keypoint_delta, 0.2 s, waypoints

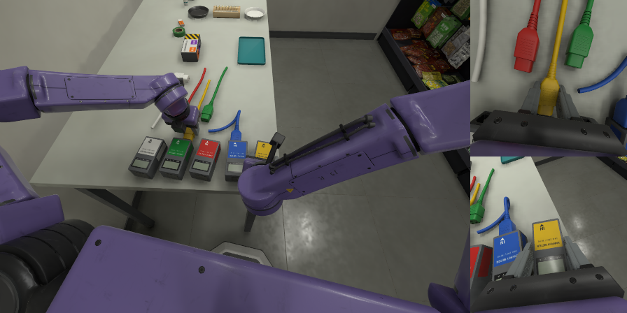R 83 493 284, 17 68 71, 98 0 -22, 59. L -150 521 415, 4 97 25, 99 0 -16, 33. Camera 541, 0 86 51, 100 0 0

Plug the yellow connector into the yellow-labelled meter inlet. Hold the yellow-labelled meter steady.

R501499501508501496489502499 L540440500468500505532500495
